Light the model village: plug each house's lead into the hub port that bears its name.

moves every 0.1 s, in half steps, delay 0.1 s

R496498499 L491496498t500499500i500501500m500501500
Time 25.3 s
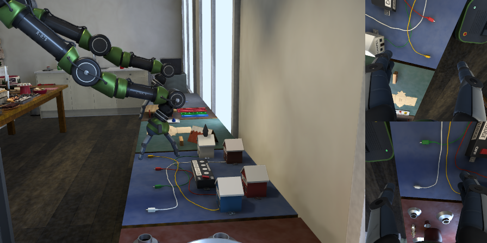C514 R474612568500600500596500526126t500425646i512574647m488574647e412525552 L463592666500600500404500474126t500575645i512426647m488426647e401503656

R502496494500502497500 L493494500501498498500t500491500i500509500m500509500
R511494488503504492500 L496494502501496498500t500488500i500512500m500512500
R529490472505508484500 L501492508504488495500t500489500i500511500m500511500
R547486455507512475500 L508486516505482494500t500489500i500511500m500511500
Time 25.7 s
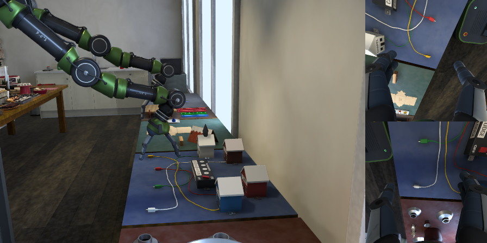C514 R475611567502600500597498525126t500425646i512574647m488574647e412526551 L464592666500600500404500472113t500566646i512436647m488436647e401504656

R561478436508516466500 L512482521506474489500t500489500i500511500m500511500
R568470424507518460500 L515478526507468488500t500489500i500511500m500511500
R568462414507520458500 L514478531508464486500t500489500i500511500m500511500
R564456408505520456500 L514476531508462486500t500489500i500511500m500511500
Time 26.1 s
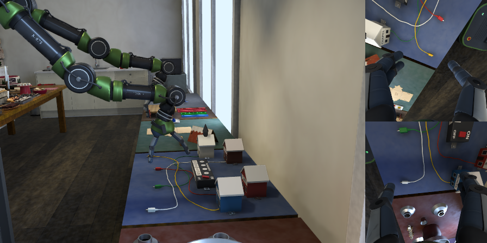C514 R486608557520598504596479516126t500425646i512574647m488574647e408530545 L467590670505600504409507459088t500553646i512448647m488448647e399506657

R560448405504520455500 L513474530507462488500t500489500i500511500m500511500
R552442401502520454500 L511472531507462488500t500489500i500511500m500511500
R544434398502520454500 L509472532506462489500t500489500i500512500m500512500
R537428395499520454500 L507472530504462488500t500488500i500512500m500512500
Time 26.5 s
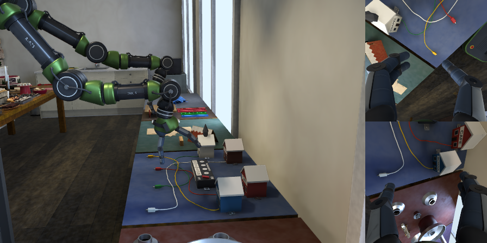C514 R496600542544590502590456505126t500425646i512574647m488574647e402536538 L470586675511599510421515441063t500540646i512461647m488461647e395511659

R530422395499520454500 L505468529503460490500t500488500i500512500m500512500
R521418396498520456500 L503468530503460490500
R511414396498520456500 L501466528500460490500t500492498i500506499m500506499
R503410397497520458500 L499466527500462490500t500496500i500504500m500504500
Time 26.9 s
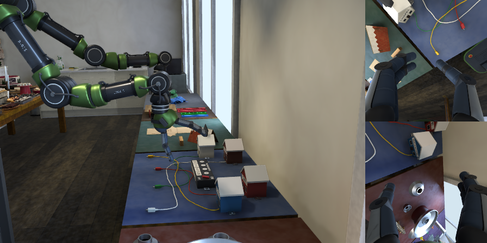C514 R502587525565576496576435496126t500425646i512574647m488574647e394541532 L471581680514598515437520425038t500528646i512473647m488473647e392515661

R494408398494520458500 L495466526500462490500t500493498i500505499m500505499
R486404402493520460500 L493464525499460492500t500487496i500510497m500510497
R478404406492520461500 L490464523497460490500t500497499i500503499m500503499
R473400409492518461500 L487462523496460492500t500494499i500506499m500506499
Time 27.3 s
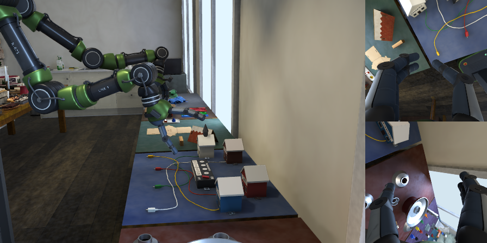C514 R502572508579559487558419490126t500425646i512574647m488574647e386545528 L471576684515597518456522413021t500518643i512480645m488480645e388518663

R465398413492518461500 L484460521496460492500t500507503i500496502m500496502
R460398417491518463500 L481460518493460492500
R454398422489518464500 L481460516493462492500i500496501m500496501
R448396426489516464500 L476458515492462494500
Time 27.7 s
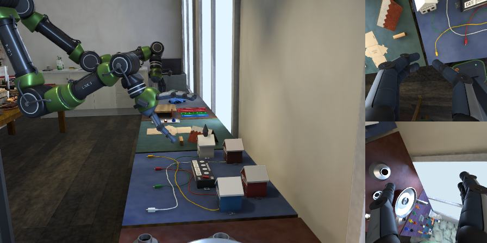C514 R496554492589539474537408489126t500425646i512574647m488574647e376548526 L469569688515597518480521404028t500523645i512478647m488478647e383523665

R442396431490516467500 L475456513490462493500
R438396433490516467500 L472456511489462494500
R431396438487516468500 L468456509486462495500
R428396443487516468500 L466454505486462495500
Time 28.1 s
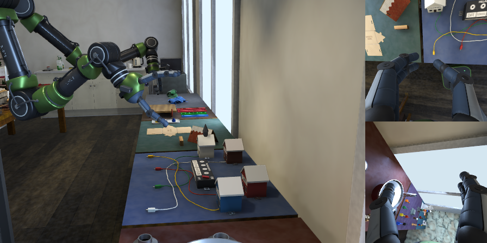C514 R488539482591523466521403492126t500425646i512574647m488574647e370550526 L466563690515598516499517401029t500524646i512478646m488478646e380526666

R425396450486516469500 L462452501486462495500
R422396454486516469500 L460450500485462496500
R419398458487516470500 L460452497484464495500
R419402464486516472500 L459454494484468495500
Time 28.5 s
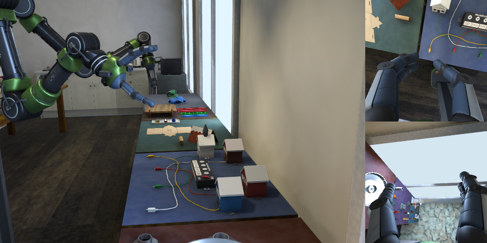C514 R475520473590502456502400499126t500425646i512574647m488574647e362551528 L459554690514598511523508403029t500524646i512477646m488477646e374530667

R428416473488514476500 L465462493485474496500
R444436481489510482500 L472472494488482499500
R463460489494506488500 L482482497493488500500
L490490497
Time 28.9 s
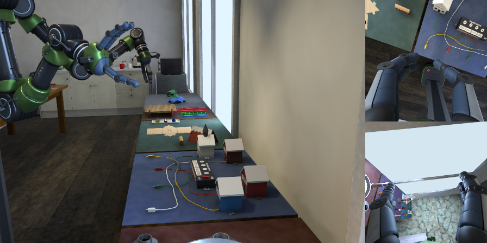C514 R465509469587490451491400505126t500425646i512574647m488574647e358552529 L455549689515599506534501406029t500524646i512477646m488477646e371532667

hold
hold
hold
hold
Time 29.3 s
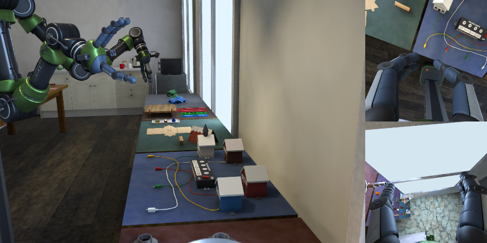C514 R464507469586488451490401506126t500425646i512574647m488574647e357552529 L454549689515599506536500407029t500524646i512477646m488477646e371533667

hold
R496496499 L496498499
R494496501 L494498501
hold
R496498499
hold
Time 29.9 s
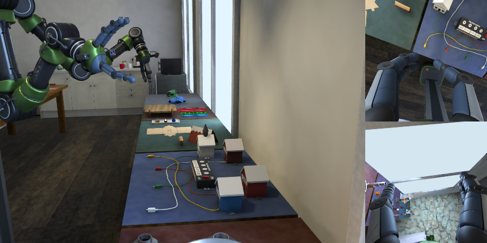C514 R464507469586488451490401506126t500425646i512574647m488574647e357552529 L454549689515599506536500407029t500524646i512477646m488477646e371533667

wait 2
R497502500 L498502499
R497510500e500510500 L498508499e503508500
R497518500e500520500 L498518499e503518500
R497526500e503530500 L497526500e502528501
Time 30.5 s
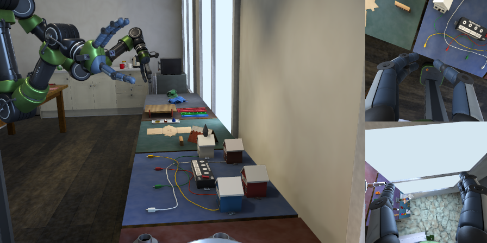C514 R464508469586488451490401506126t500425646i512574647m488574647e356552530 L454549689515599506536500407029t500524646i512477646m488477646e371533667

R497534500e503538500 L497534500e502536501
R497542500e503546500 L497542500e502544501
R497552500e500552500 L497552500e502550501
R497560500e496556502 L497560500e500556500
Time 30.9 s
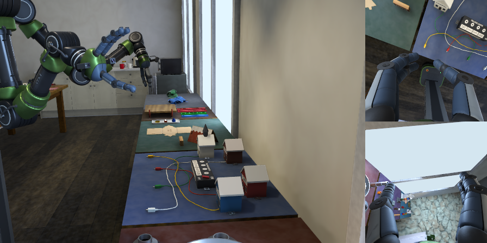C514 R464514469586488451490401506126t500425646i512574647m488574647e356558530 L454555689515599506536500407029t500524646i512477646m488477646e371538667

R498564499e495556504 L497564500e498558499
R498562499e495556504 L498562499e498556499
R498556499e499554502 L498558499e500554500
R496554499e500554500 L498554499e502552501
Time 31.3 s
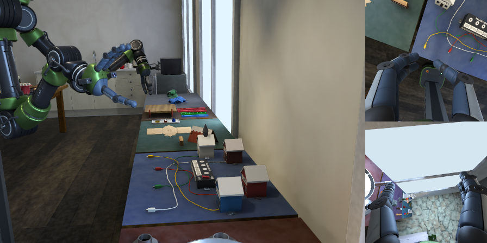C514 R464524469586488451490401506126t500425646i512574647m488574647e356567530 L454566689515599506536500407029t500524646i512477646m488477646e370548667

R496554499e500554500 L497552500e502554501
R497554500e500556500 L497552500e502554501
R497554500e500556500 L497554500e502554501
R497552500e503556500 L497552500e502554501
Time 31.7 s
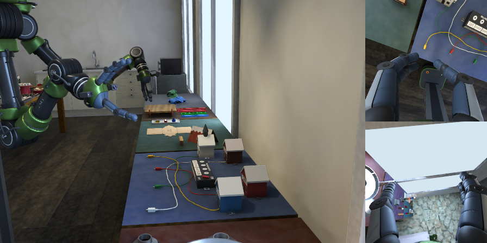C514 R464533469586488451490401506126t500425646i512574647m488574647e355575530 L454575689515599506536500407029t500524646i512477646m488477646e370557667

R498554499e501556498 L497554500e502554501
R498552499e503556500 L498554499e502554501
R498552499e503556500 L498552499e502554501
R497554500e500556500 L498554499e502554501
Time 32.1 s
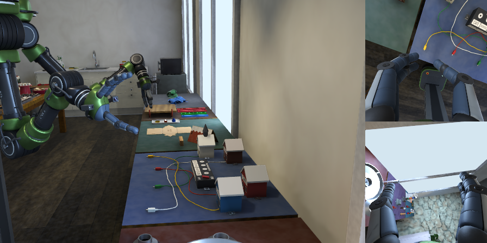C514 R464543469586488451490401506126t500425646i512574647m488574647e355587530 L454585689515599506536500407029t500524646i512477646m488477646e370568667

R497554500e500556500 L497554500e502554501
R497554500e500556500 L497554500e502554501
R497552500e503556500 L497552500e502554501
R497552500e503556500 L497552500e502554501
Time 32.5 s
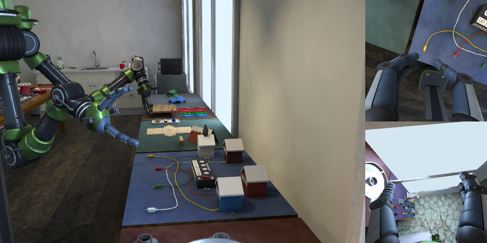C514 R464551469586488451490401506126t500425646i512574647m488574647e355593530 L454593689515599506536500407029t500524646i512477646m488477646e370574667

R498554499e500556500 L498554499e502554501
R498554499e500554500 L498554499e502554501
R498554499e500554500 L498554499e502554501
R497552500e500554500 L497552500e502554501
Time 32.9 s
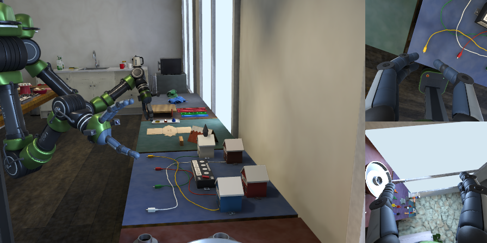C514 R464561469586488451490401506126t500425646i512574647m488574647e355604530 L454603689515599506536500407029t500524646i512477646m488477646e370585667

R497552500e501554498 L497552500e502552501
R497550500e503554500 L497550500e502552501
R497552500e500554500 L497552500e502552501
R497552500e501554498 L498550499e502552501
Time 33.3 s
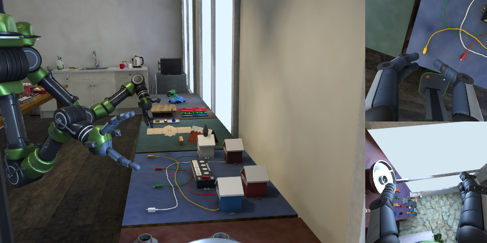C514 R464568469586488451490401506126t500425646i512574647m488574647e355611530 L454610689515599506536500407029t500524646i512477646m488477646e370592667

R498554499e500554500 L498552499e502554501
R498554499e500554500 L498554499e502554501
R498554499e500554500 L497554500e502554501
R497552500e500554500 L497554500e502554501
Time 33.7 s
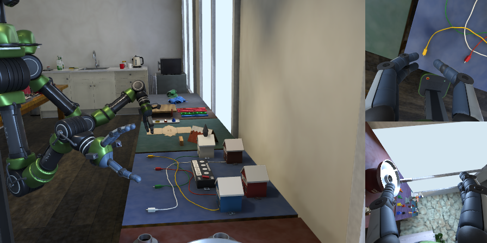C514 R464578469586488451490401506126t500425646i512574647m488574647e355622530 L454620689515599506536500407029t500524646i512477646m488477646e370603667

R497550500e503554500 L497552500e502552501
R497552500e501554498 L497552500e502552501
R498552499e501554498 L498552499e502552501
R498550499e503554500 L500550500e502552501
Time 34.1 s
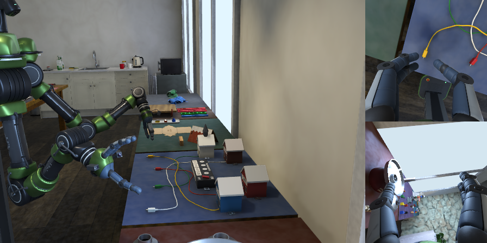C514 R464586469586488451490401506126t500425646i512574647m488574647e355628530 L454628689515599506536500407029t500524646i512477646m488477646e370609667

R498552499e500554500 L500552500e502552501
R497552500e500554500 L497552500e502552501
R497552500e500554500 L497550500e502552501
R497546500e504554498 L497546500e503552502
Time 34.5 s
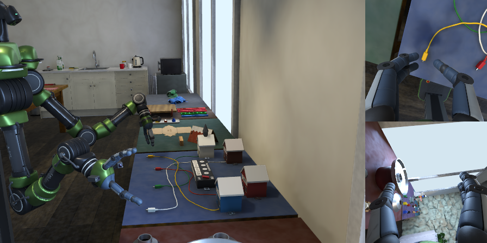C514 R464594469586488451490401506126t500425646i512574647m488574647e355637530 L454636689515599506536500407029t500524646i512477646m488477646e370618667

R497540500e509554494 L498540499e506550502
R498532499e509544494 L498532499e506540502
R498522499e507532498 L498522499e504528501
R498514499e503518500 L498512499
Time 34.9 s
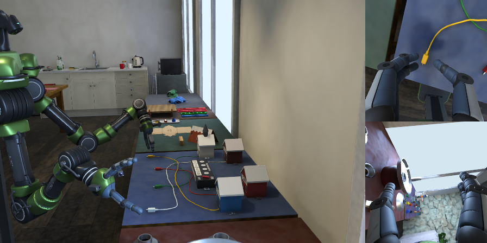C514 R464601469586488451490401506126t500425646i512574647m488574647e356645530 L454643689515599506536500407029t500524646i512477646m488477646e371626667

R497506500 L497506500
hold
hold
hold
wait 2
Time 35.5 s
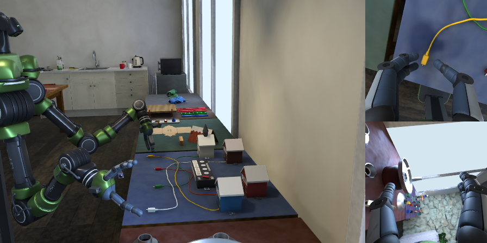C514 R464602469586488451490401506126t500425646i512574647m488574647e357648529 L454644689515599506536500407029t500524646i512477646m488477646e371628667

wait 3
L500500500
hold
hold
L498500499
hold
hold
L500508500499500504500
L500516500496498509500
L500530500494498515500
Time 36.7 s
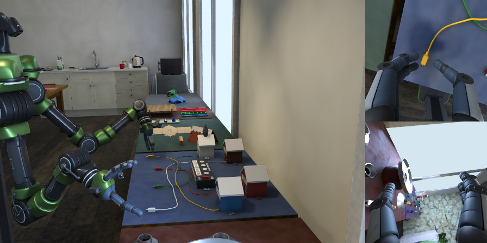C514 R463602469586488451490401506126t500425646i512574647m488574647e357648529 L454644689514599506536500407029t500524646i512477646m488477646e371628667

L500542500492498521500
L500544500493498520500
L500536500495498514500t500495500i500504500m500504500
L499526502497498508500
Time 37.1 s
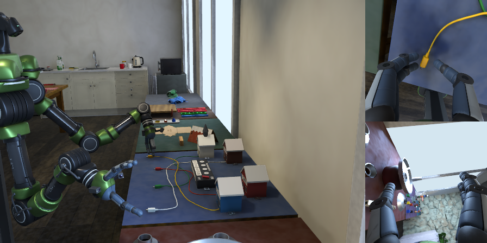C514 R464602469586488451490401506126t500425646i512574647m488574647e357648529 L454650689504600502537500407029t500524646i512477646m488477646e373626668

L497516500t500494500i500504500m500504500
L499508502499500502500t500494500i500505500m500505500
L498504499499500502500t500494500
Lt500494500i500504500m500505500
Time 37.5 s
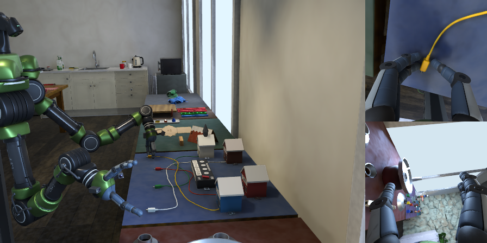C514 R463602469586488451490401506126t500425646i512574647m488574647e357648529 L454654689501600500537500407019t500518646i512482646m488482646e374626668

Lt500494500i500505500m500505500
Lt500499500m500499500
Li500505500m500499500
L498504503t500500499i500505500
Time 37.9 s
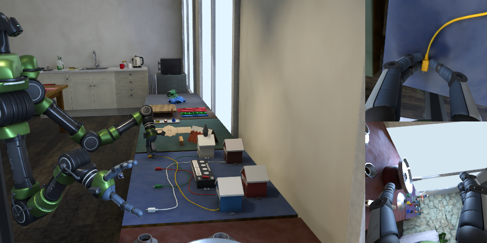C514 R463602468586488451490401506126t500425646i512574647m488574647e357648529 L454654688500600499537499407011t500514646i512487647m488484647e374625668

Lt500494498i500503499m500505499
Lt500485494i500508496m500512496
Lt500477489i500513493m500517493
Lt500477488i500516492m500518492
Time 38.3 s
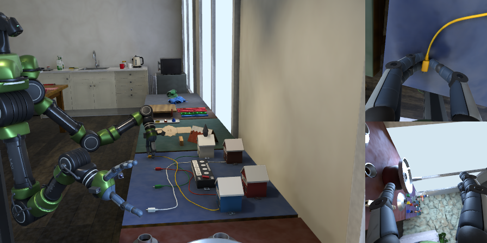C514 R463602469586488451490401506126t500425646i512574647m488574647e357648529 L454654689500600500537499407008t500513645i512489646m488485646e374625668

hold
hold
L500490497501500496500
L500476493503502490500
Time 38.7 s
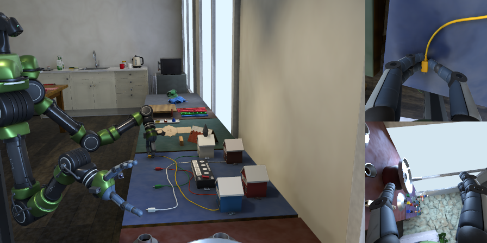C514 R464602469586488451490401506126t500425646i512574647m488574647e357648529 L454654689500600500537500407006t500511644i512489646m488486646e374625668

L505454484506504479500
L511438473509504469500
L520436457509506462500
L529442442510506457500
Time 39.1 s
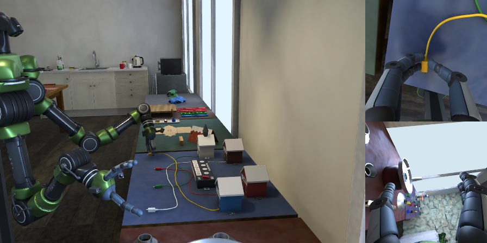C514 R464602469586488451490401506126t500425646i512574647m488574647e357648529 L456647686512599503536498407006t500510644i512489646m488486646e372628666

L538460426511508456500
L546472417512508454500
L550482410511508453500
L552486404511508453500
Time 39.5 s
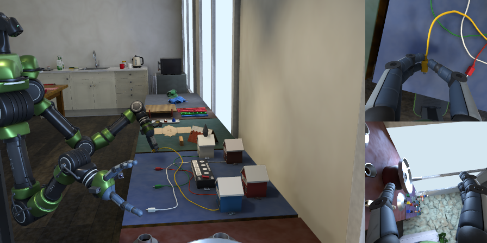C514 R464602469586488451490401506126t500425646i512574647m488574647e357648529 L463641674536593508531496405006t500510644i512489646m488486646e367633659

L552488404511508453500
L554488403511506453500
L555490404511506453500
L555490404511508453500
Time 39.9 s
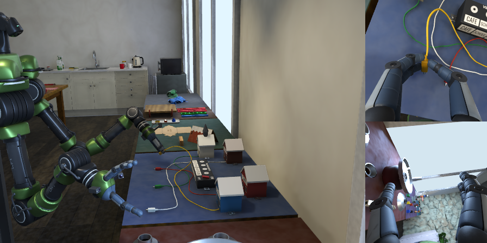C514 R464602469586488451490401506126t500425646i512574647m488574647e357648529 L471639661556582511526495404006t500510644i512489646m488486646e363637652

L554490405511508453500
L556490407511508453500
L558492411511508453500
L561494416511508453500
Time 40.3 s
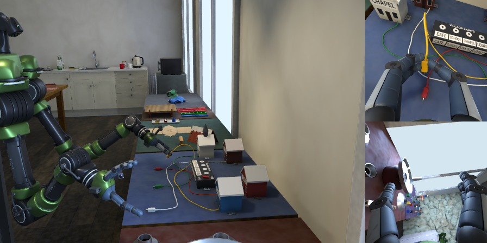C514 R464602469586488451490401506126t500425646i512574647m488574647e357648529 L482637644578561513520494402006t500510644i512489646m488486646e357640644

L566496427511508453500
L571498439511508453500
L579500455511508453500
L587504468511506453500
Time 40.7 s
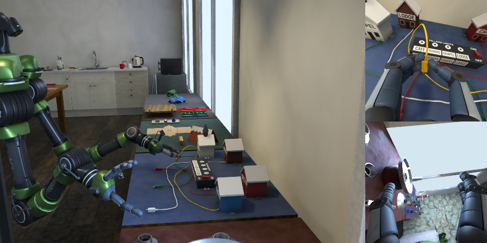C514 R464602468586488451490401506126t500425646i512574647m488574647e357648529 L492636633590542512515496401006t500510644i512489646m488486646e357640642

L593508483511506453500
L598510494512506454500
L592510504511506458500
L580508510509504464500
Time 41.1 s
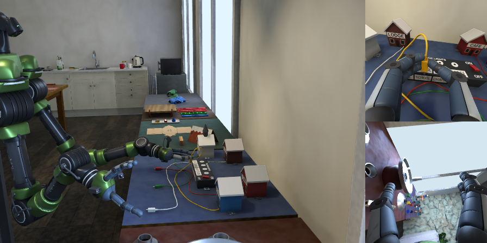C514 R464602468586488451490401506126t500425646i512574647m488574647e357648529 L508636628598516510510498401006t500510644i512489646m488486646e365636640

L557504511507502475500
L536500509503500482500
hold
hold
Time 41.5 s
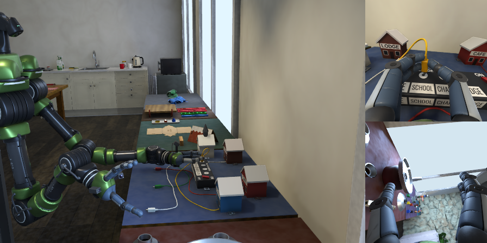C514 R464602468586488451490401506126t500425646i512574647m488574647e357648529 L519637629600499509509501400006t500510644i512489646m488486646e376629641

hold
hold
hold
hold
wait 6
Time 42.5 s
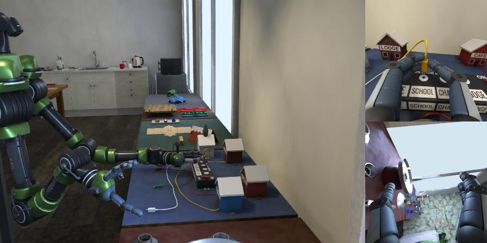C514 R464602468586488451490401506126t500425646i512574647m488574647e357648529 L520637629600498509509501400006t500510644i512489646m488486646e377629641

hold
L497500500501502498500
L497504500503502500500
L498510503
L498516503
L497518500
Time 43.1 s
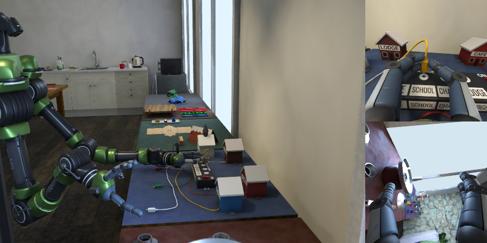C514 R464602468586488451490401506126t500425646i512574647m488574647e357648529 L520639629600498508508502400006t500510644i512489646m488486646e377628641

L497520500
L497520500
L497522500
L497522500
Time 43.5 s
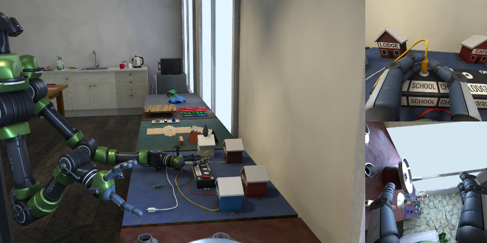C514 R463602468586488451490401506126t500425646i512574647m488574647e357648529 L520641629600497508508502400006t500510644i512489646m488486646e377628641

L497522500
hold
hold
hold
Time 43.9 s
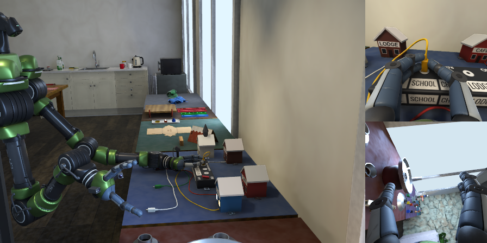C514 R463602468586488451490401506126t500425646i512574647m488574647e357648529 L520643629600497508508502400006t500510644i512489646m488486646e378627641

hold
L497502500
L496494502
L496492502
hold
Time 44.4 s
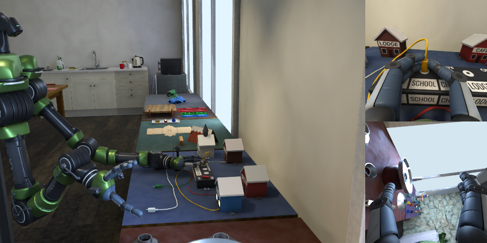C514 R464602469586488451490401506126t500425646i512574647m488574647e357648529 L520642629600498508508502400006t500510644i512489646m488486646e378628641

hold
L497492500
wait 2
L499496502t500482491i500514494m500516494
Lt500492496i500505497m500508497
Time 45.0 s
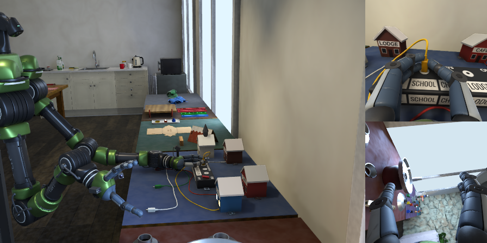C514 R464602468586488451490401506126t500425646i512574647m488574647e357648529 L520642629600498508508502400006t500510644i512489646m488486646e377628641

L499498502t500505500i500496500m500499499
Lt500509501i500492501m500496500
L497498500t500510501i500492501m500496500
Lm500496501
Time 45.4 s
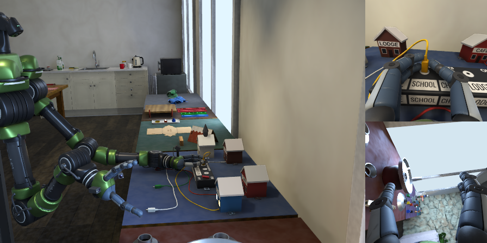C514 R464602468586488451490401506126t500425646i512574647m488574647e357648529 L520642629600498508508502400012t500514644i512486646m488484646e378628641

Lt500502501i500498501m500498501
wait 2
Lm500501500
hold
L498500503
hold
